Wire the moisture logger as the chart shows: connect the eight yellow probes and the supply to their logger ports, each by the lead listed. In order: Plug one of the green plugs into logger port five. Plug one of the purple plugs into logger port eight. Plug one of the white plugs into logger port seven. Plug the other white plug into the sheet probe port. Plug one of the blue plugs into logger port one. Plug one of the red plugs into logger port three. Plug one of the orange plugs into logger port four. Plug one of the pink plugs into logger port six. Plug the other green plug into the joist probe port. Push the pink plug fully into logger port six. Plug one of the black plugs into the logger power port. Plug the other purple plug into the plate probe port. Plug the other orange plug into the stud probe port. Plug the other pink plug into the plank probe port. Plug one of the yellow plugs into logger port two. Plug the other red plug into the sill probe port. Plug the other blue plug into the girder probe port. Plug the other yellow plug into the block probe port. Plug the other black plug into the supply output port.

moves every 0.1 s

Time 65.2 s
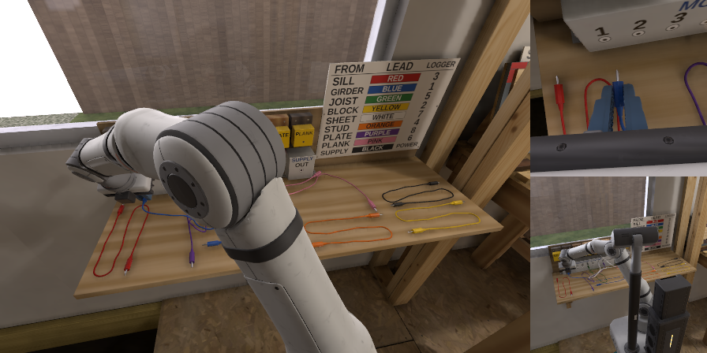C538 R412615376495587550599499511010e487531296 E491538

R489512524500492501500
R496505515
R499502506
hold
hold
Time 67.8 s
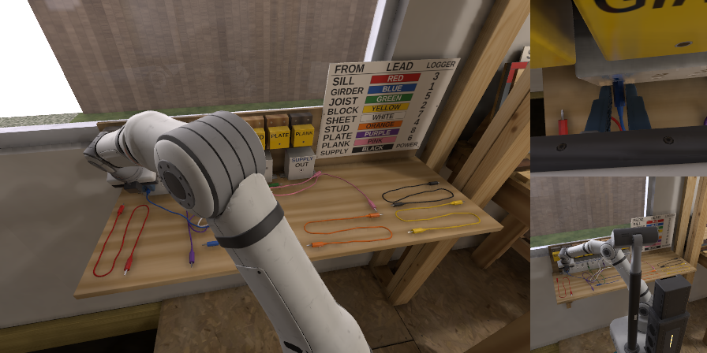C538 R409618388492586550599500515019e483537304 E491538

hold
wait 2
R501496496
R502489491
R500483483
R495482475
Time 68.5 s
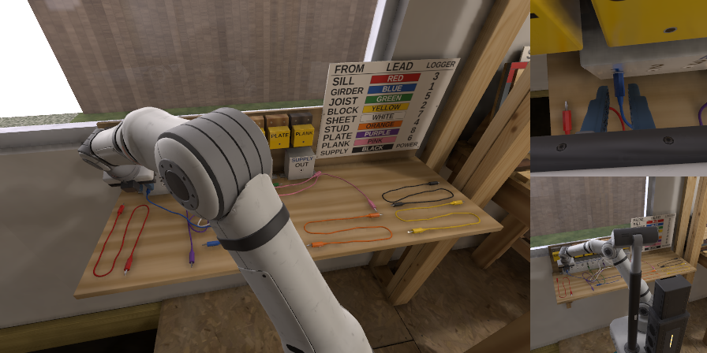C538 R410614385492586550599500515020e485535301 E491538

R485484469
R474488465
R468495468
R469504474499500500500
R476511484
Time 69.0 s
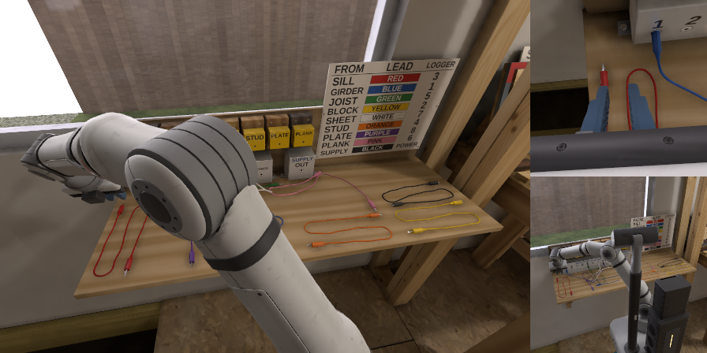C538 R397609369492586550599500515020e480535295 E491538

R485515495
R494513501
R498507501
hold
hold
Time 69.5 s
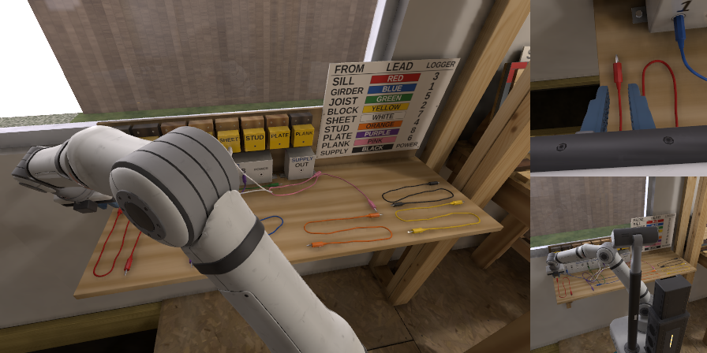C538 R393614367492587549599500515020e476538296 E491538

hold
R499509506
R498519512
R497525515500501499500
R498522513
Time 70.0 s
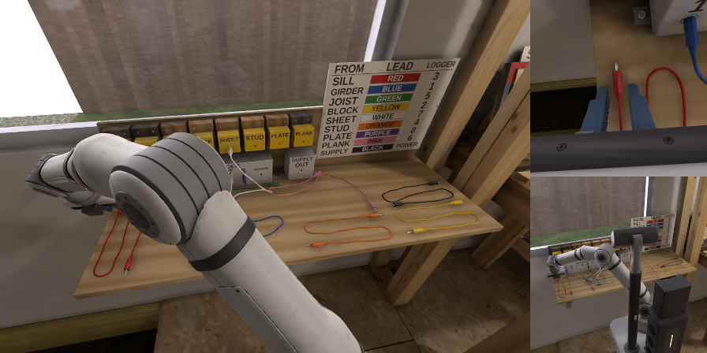C538 R392622372493587549599499514020e473541299 E491538

R498518510
R499513508
R499506504
R500502501
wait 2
R500501500500500500479
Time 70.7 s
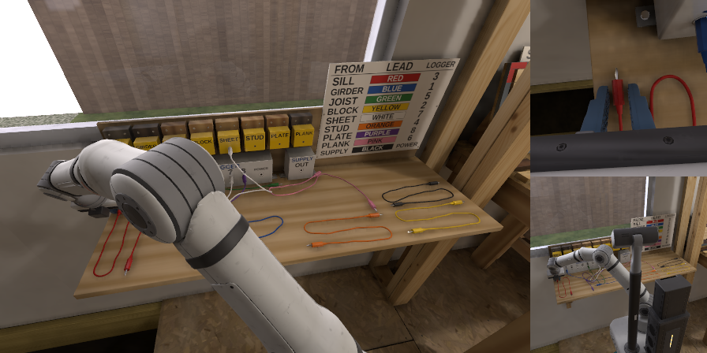C538 R391626375493587549599500515020e471544302 E491538

hold
hold
hold
hold
hold
R500496499
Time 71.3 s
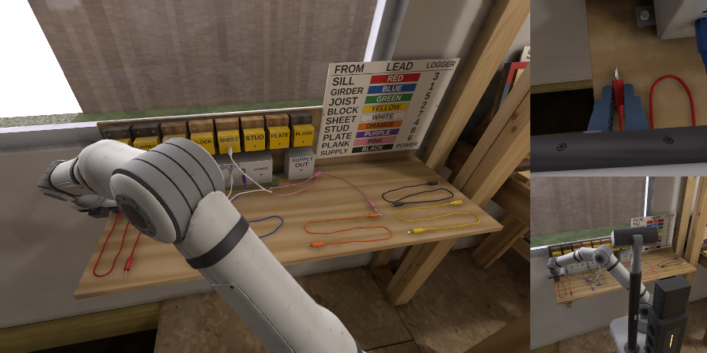C538 R391626375493587550599499514011e471544302 E491538

R500487498
R505476496
R514469495
R526467496
R539470498
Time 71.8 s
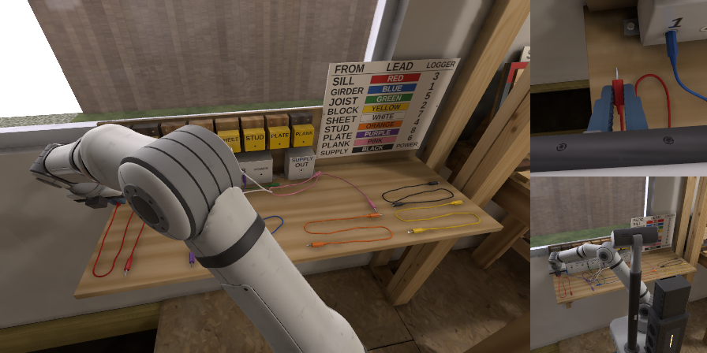C538 R397614373493587550599500515011e478537298 E491538

R549476501500500500500
R554483504
R554493508
R551504512
R542516515
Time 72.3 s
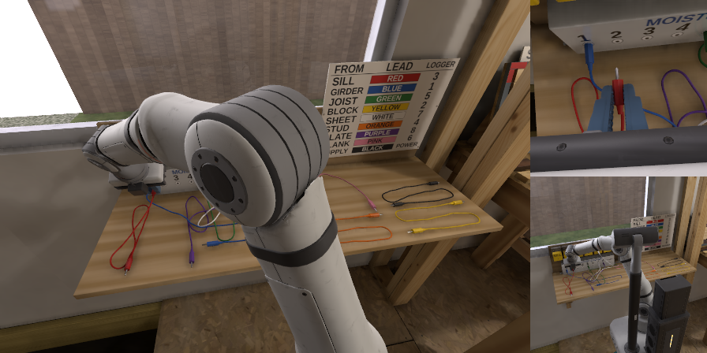C538 R424608376492587549599500515011e497526293 E491538

R527525517500499500500
R513525518
R503517518
R499507513
R499502506
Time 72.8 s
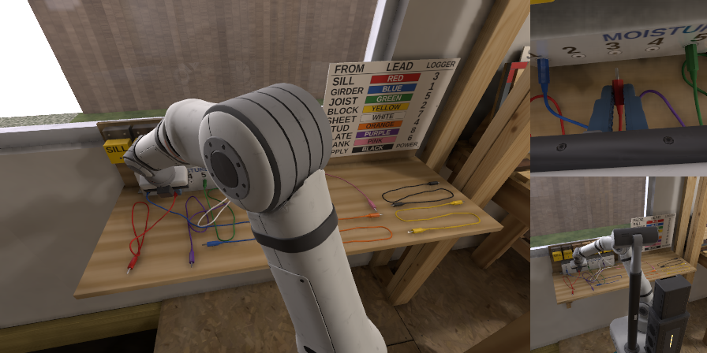C538 R432618384492587549599500516011e498528297 E491538

hold
R500500500
hold
R499500502
R498500506
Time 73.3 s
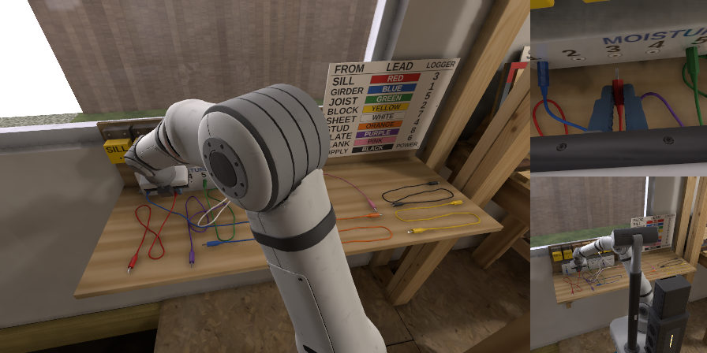C538 R431618385492587549599500516011e497528298 E491538

R498500509
R498500508
R499499506
R499499506
R499500507
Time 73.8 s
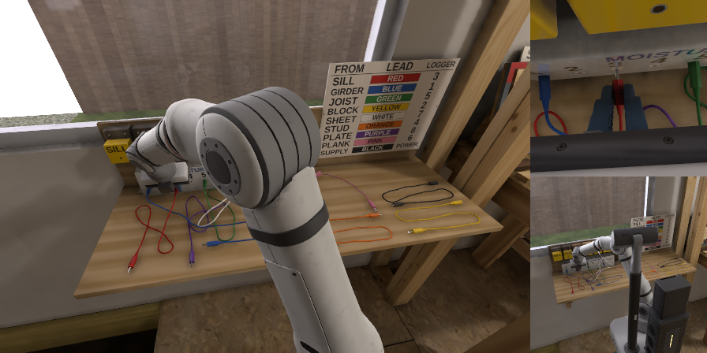C538 R431618389492587549599500516011e496529300 E491538

R498501508
R498501511
R498502511
R498502513
hold
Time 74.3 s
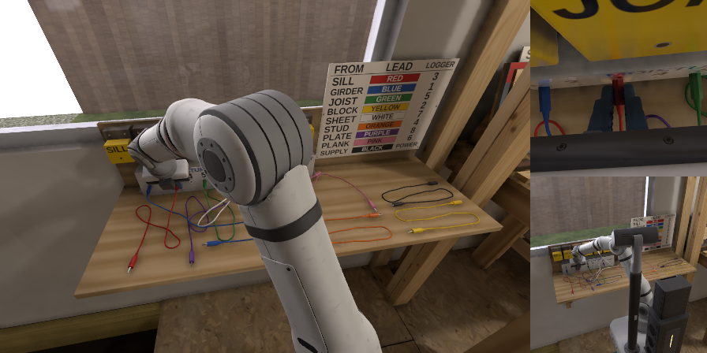C538 R430618392492587548599500516011e494531303 E491538

hold
R499501504
R500500500
R500500499
hold
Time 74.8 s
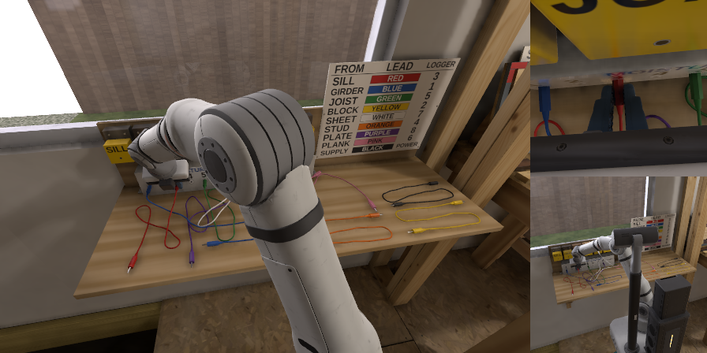C538 R430618392492587549599500516011e495530302 E491538

hold
R500500499500500500510
R500500499500500500509
hold
hold
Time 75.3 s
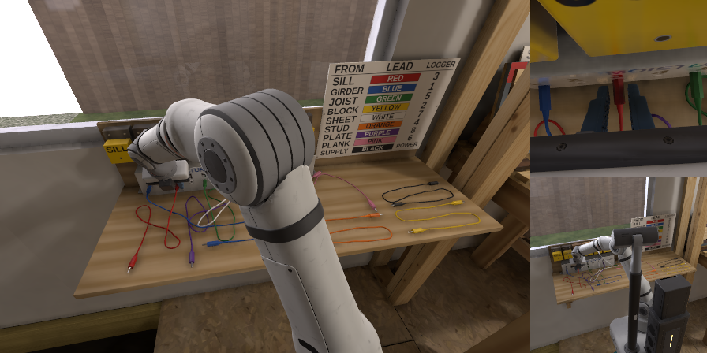C538 R430618391492587549599500516020e495530302 E491538

R501495496
R502486489500499500500
R506476480500495500500
R511470472500489500500
R522467468500484500500
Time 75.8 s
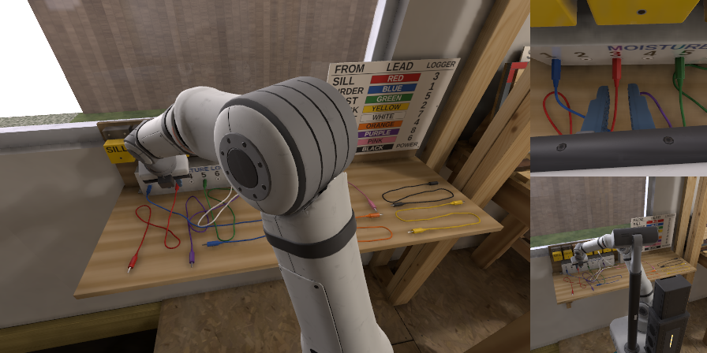C538 R434608382487587548596500527020e502525294 E491538

R534468466500481500500
R544472467500479500500
R550477469500479500500
R555483472500479500500
R558488474500479500500
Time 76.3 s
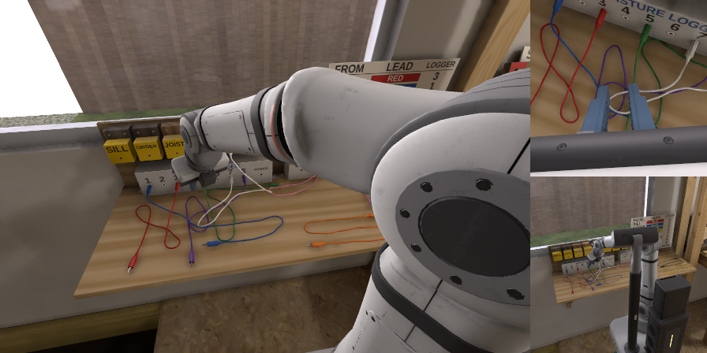C538 R459595365469586540579500561020e526518271 E491538

R559491476499479499500
R560493478499480499500
R561496480500480500500
R561499481500479500500
R562502482500479499500
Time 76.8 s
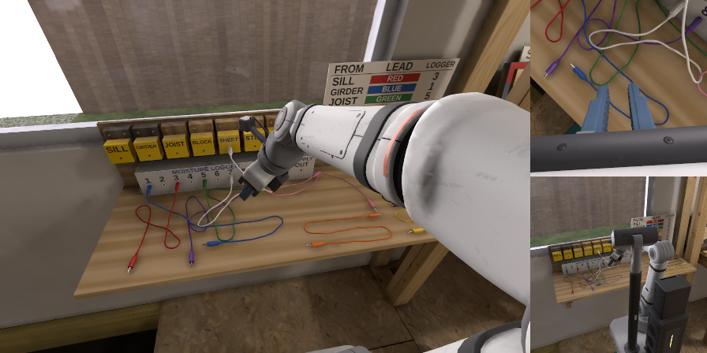C538 R491593353456586525551500586020e534519251 E491538

R562504483500479499500
R563507483500479499500
R563510485500479499500
R563515487500479499500
R562519488499479499500
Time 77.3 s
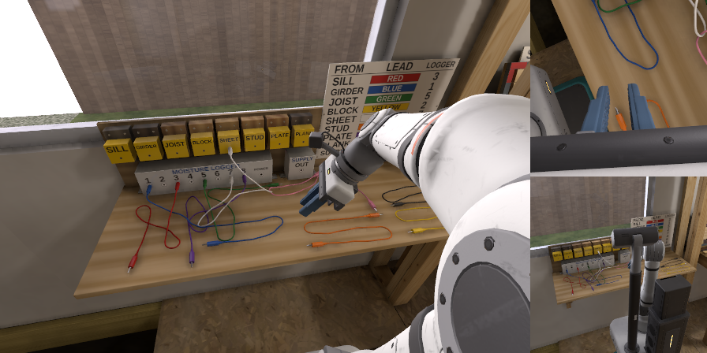C538 R523598344450586508514499599020e526519254 E491538

R556525490499481499500
R546530493500483499500
R531531497500485498500
R514529500499489498500
R503522501499493499500
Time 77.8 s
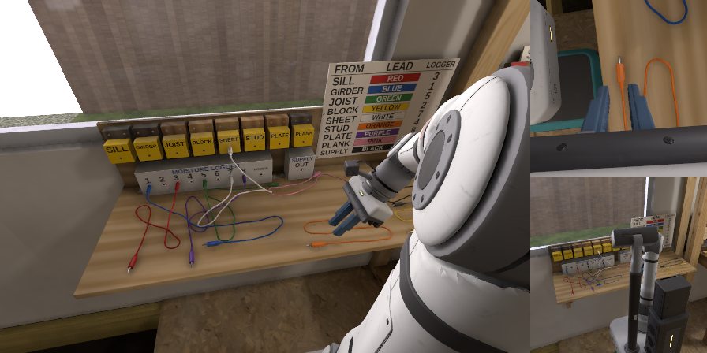C538 R540613342450587494488500599020e531518271 E491538

hold
hold
hold
hold
R495510500
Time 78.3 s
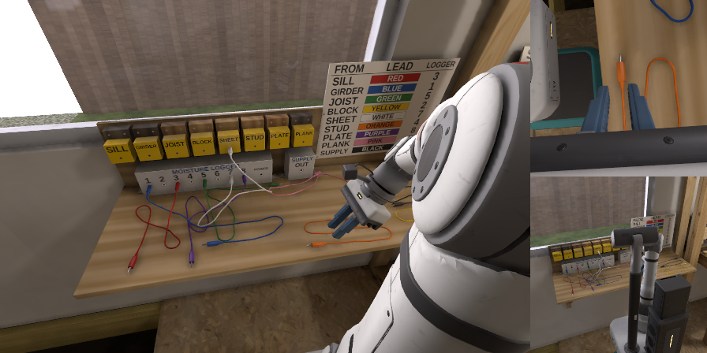C538 R540614342451587493487500599020e532518273 E491538

R489521500500501500500
R486525500
R486523500500501500500
R489519499
R492514499
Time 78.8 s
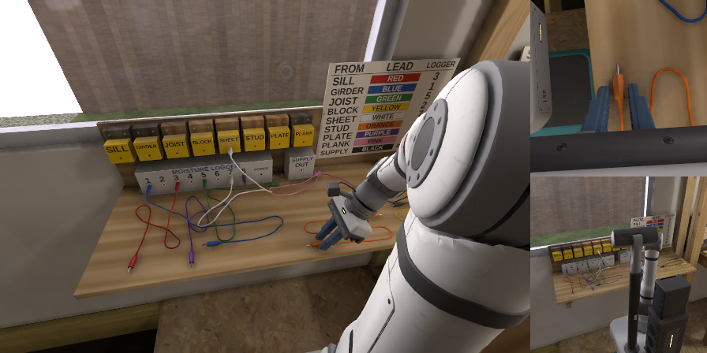C538 R533626342450587494488500599020e534518277 E491538

R496507499
hold
hold
R499502500500500500480
hold
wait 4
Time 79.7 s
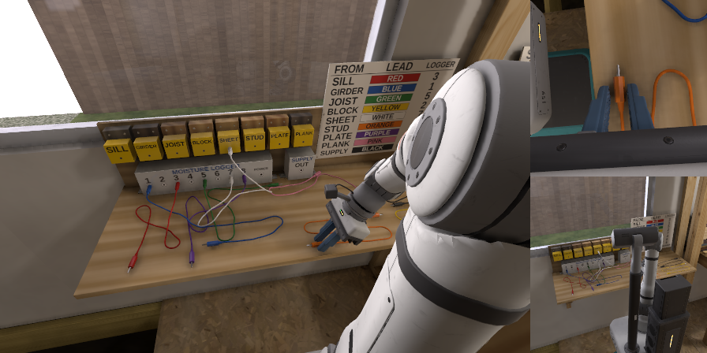C538 R533627342451587493488501599014e534518278 E491538

hold
hold
R500496501500501500500
R501485501500502500500
R500471502500505500500
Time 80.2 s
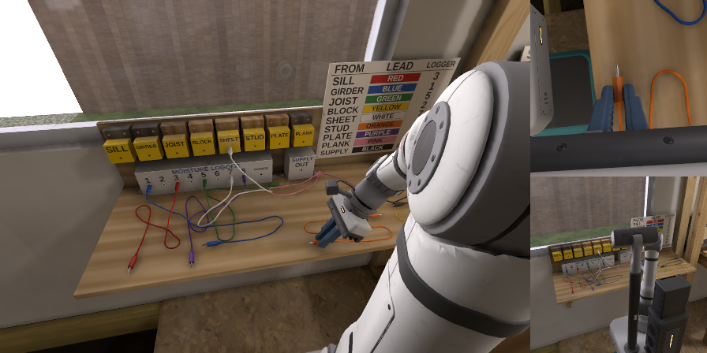C538 R533623342451587495490501599011e533518276 E491538

R496460504501511500500
R486455506500516501500
R473453508500519501500
R461457511500520501500
R452463513500520501500
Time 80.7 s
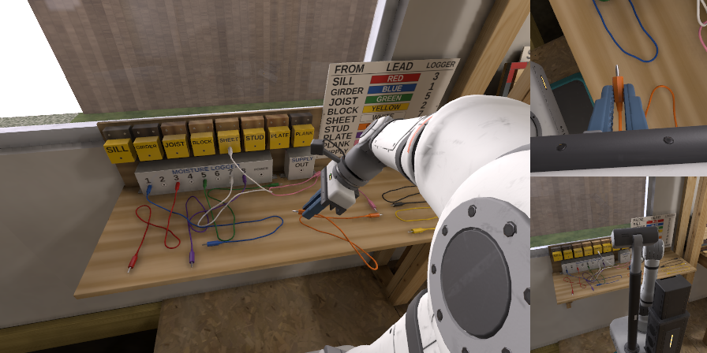C538 R520600347452587511522500598011e526518257 E491538

R446472514500520501500
R443478515500521501500
R442484516500521501500
R442490517500521501500
R441495519500521501500
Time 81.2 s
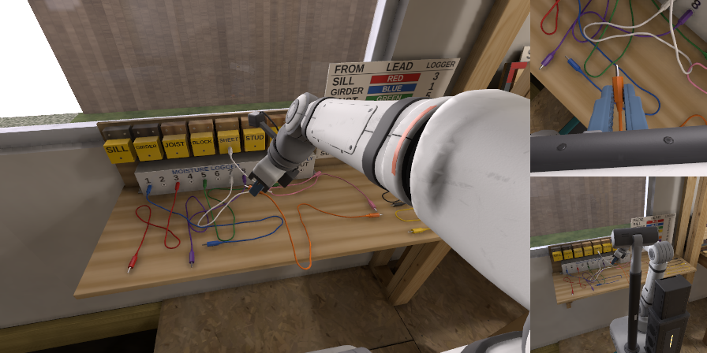C538 R490591355460587528557500582011e533519249 E491538

R441499519500521501500
R441505521500521501500
R442510522500521501500
R445517523500520500500
R448523524500520500500
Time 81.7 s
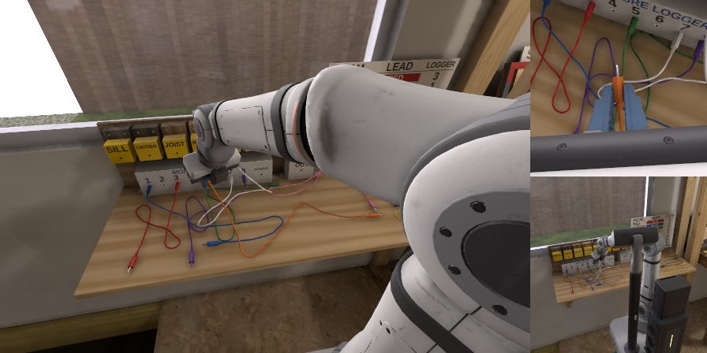C538 R460595367473587541584500554011e529518268 E491538

R453530527500521500500
R459537528501521500500
R469541527501519500500
R480542525501517500500
R489535523500513500500
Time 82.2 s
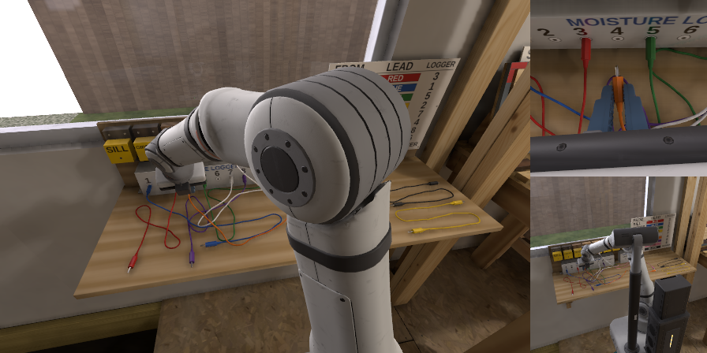C538 R443614381489587549598500522011e509522289 E491538

R494523521500509500500
R498511515500505500500
R500505507
hold
hold
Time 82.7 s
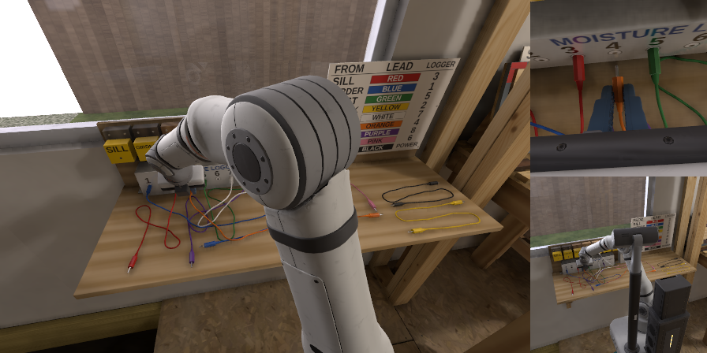C538 R442619386492587549599500516011e503525296 E491538

R499499505
R498498509
R499499509
R499499506
R499499505
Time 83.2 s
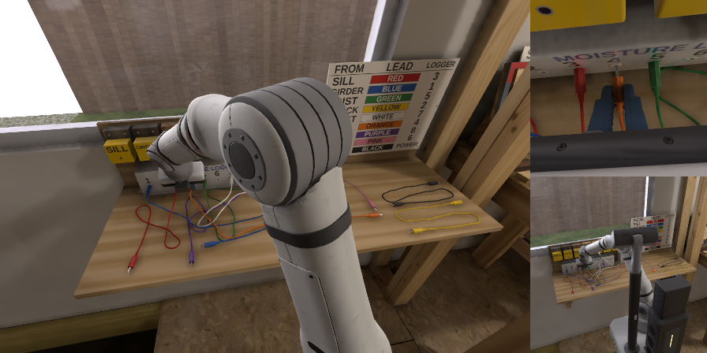C538 R441618389492587549599500516011e502526298 E491538

R499500506
R499500508
R499501511
R498502512
R498502513
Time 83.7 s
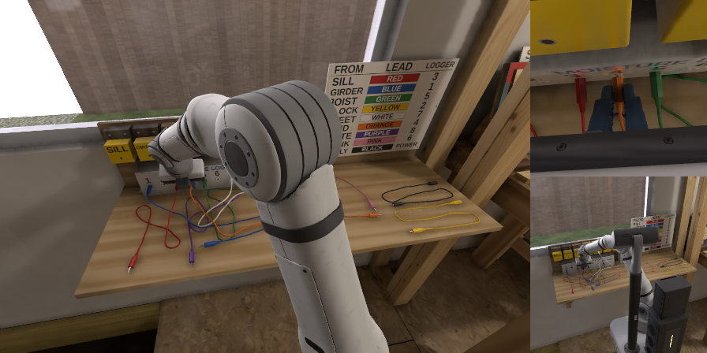C538 R441618393492587548599500516011e500528301 E491538

hold
hold
R500500503
R501500499
R501499498
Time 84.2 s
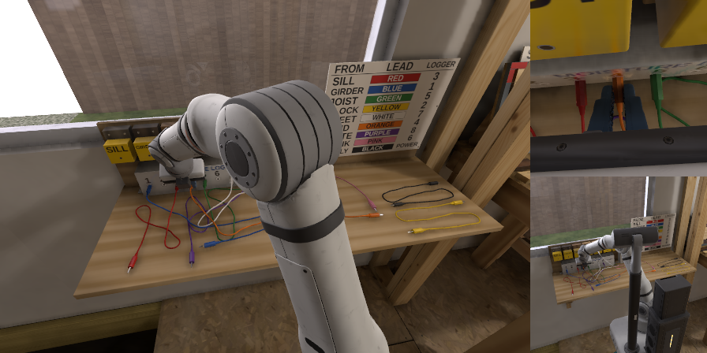C538 R441618392492587549599500516011e501528300 E491538

R501499498501501500500
hold
hold
R501499499500500500510
R501499499500500500509
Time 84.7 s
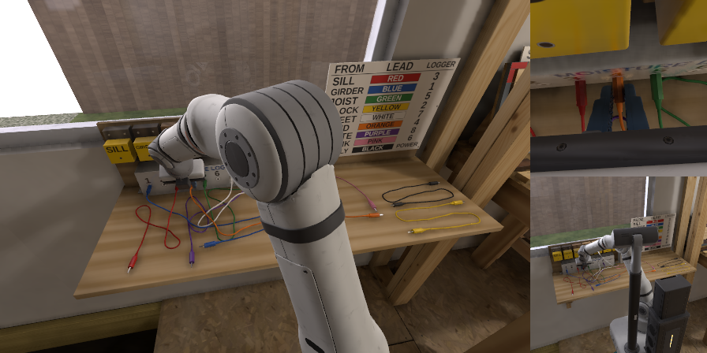C538 R441618393492587549599500516017e501527300 E491538

hold
hold
R500498498
R501491493500501500500
R503483487500504500500
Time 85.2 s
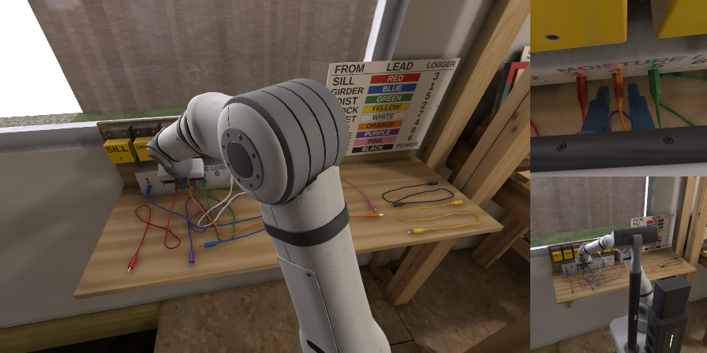C538 R441616390493587550599500514020e502527299 E491538

R508472483500512500500
R515464482499521500500
R527458482499528500500
R538459482500532499500
R548463484500534499500
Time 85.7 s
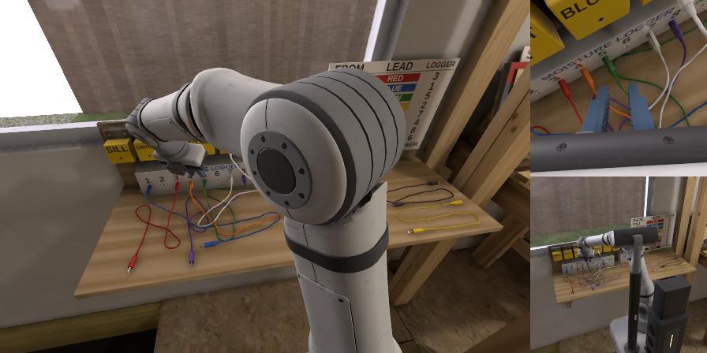C538 R455596381515586548595500470020e508522289 E491538

R555469486500534499500
R560475489499534500500
R561480490499535500500
R562485492499535499500
R563489493500534499500
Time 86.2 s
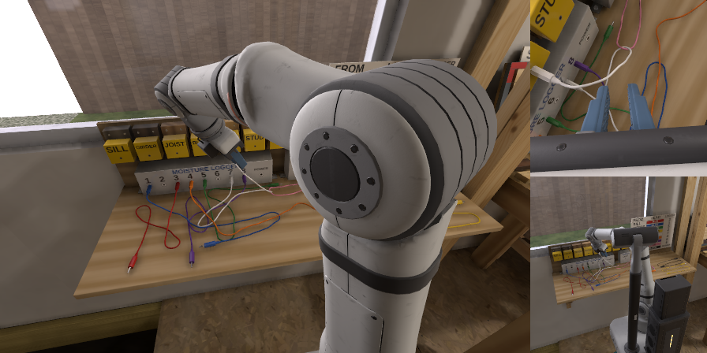C538 R486585375540587530559500420020e517520284 E491538

R564492494500534499500
R564494495499535499500
R563497496499535499500
R563500497500534499500
R563502498500534499500
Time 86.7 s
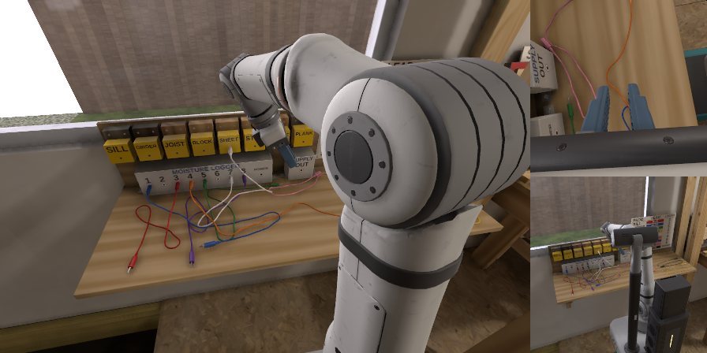C538 R520583372550587501501500400020e522519285 E491538

R562504500500534499500
R561507501500534500500
R560509502499534500500
R559512504499534499500
R558516505500534499500
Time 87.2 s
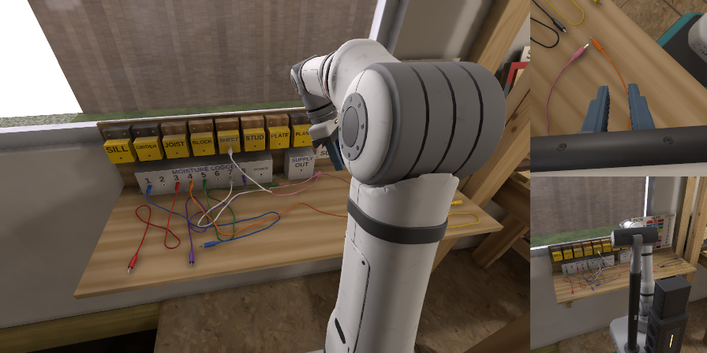C538 R551588373541587471442500419020e528522296 E491538

R556519507500534499500
R553523509500534499500
R548529513500533500500
R543533515500532500500
R531535516500529499500
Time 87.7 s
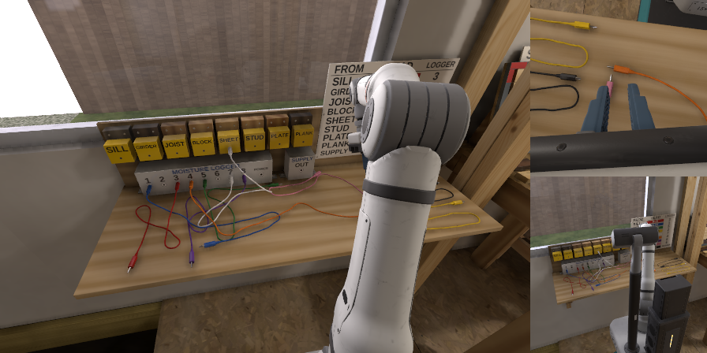C538 R577602379516586452406500467020e541531317 E491538

R519535516500525499500
R509529512500519500500
R503523508500513500500
R499513504500507500500
hold
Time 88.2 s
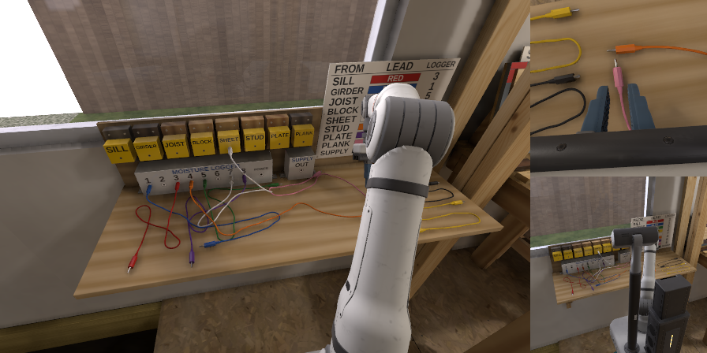C538 R580614383503586449400500493020e549540328 E491538

hold
hold
hold
R500503497497492498512
R499506495494484497500
R497507494493481497500
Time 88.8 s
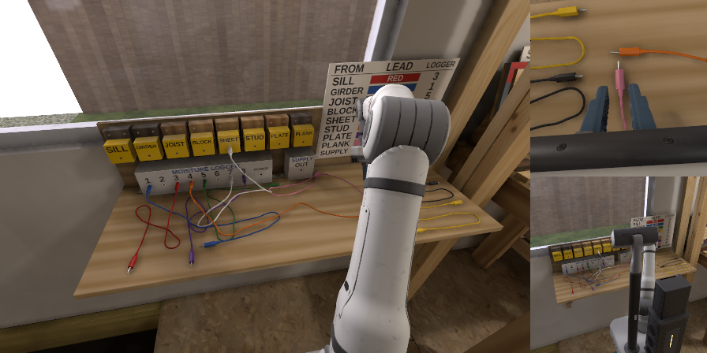C538 R580615382511584447402501482026e547540328 E491538

R498507494493481497500
R498507494493480497500
R499508496493480497500
R500508496493481497500
R501508496493482497500
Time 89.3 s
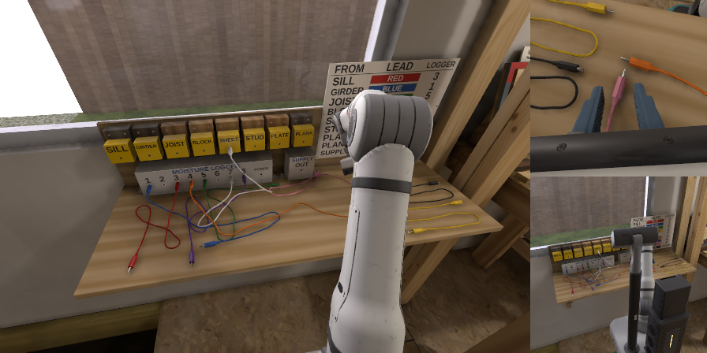C538 R579619380535575444414501448032e541539328 E491538

R502510495494485497500
R504513495496490498500
R504514495498495499500
R504512496
R502507498
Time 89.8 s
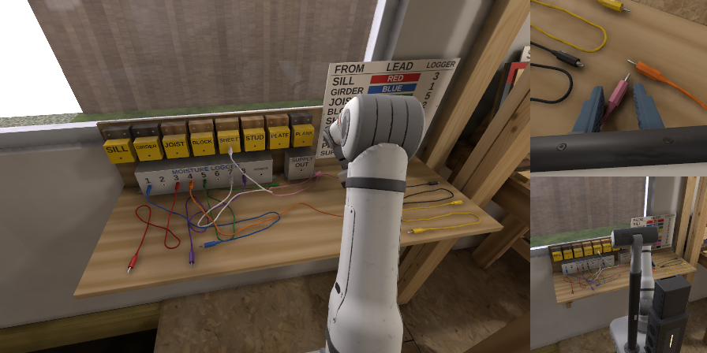C538 R581626378546570446424500435032e540539329 E491538

hold
hold
R501502499500500500468
hold
hold
hold
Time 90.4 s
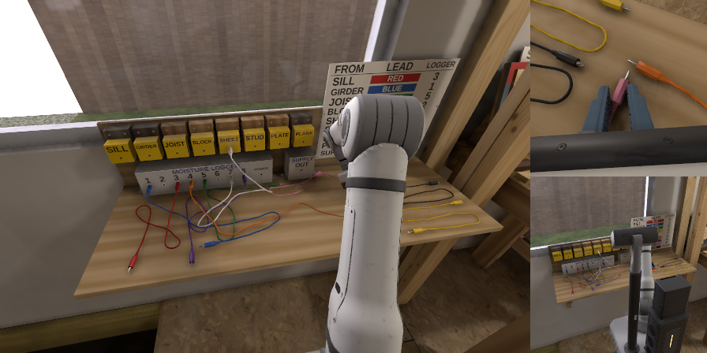C538 R581626378547570447424501435014e540539329 E491538

hold
hold
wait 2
R499492502500496501500
R497482505501489502500
R496474506502477503500
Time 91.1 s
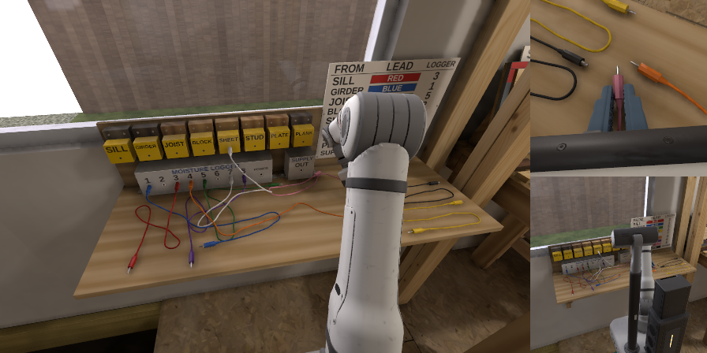C538 R580622378549571450429500429011e538537326 E491538

R495473507503466504500
R491474508503460504500
R486476507503459505500
R481480505502459506500
R477482504501459506500
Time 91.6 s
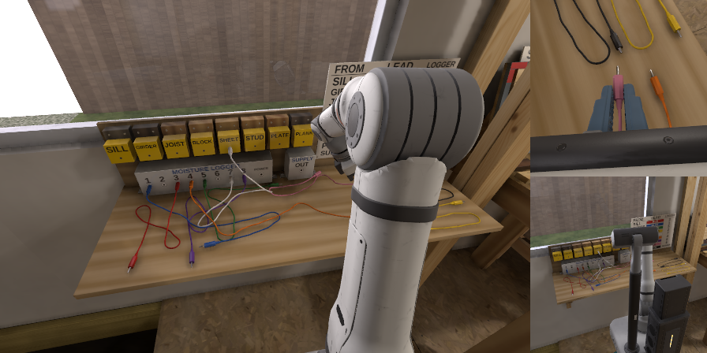C538 R574610382563578495492500400011e532524302 E491538

R474485503500459505500
R472488502499460506500
R470490501498460506500
R469491501497459505500
R468493499497459504500
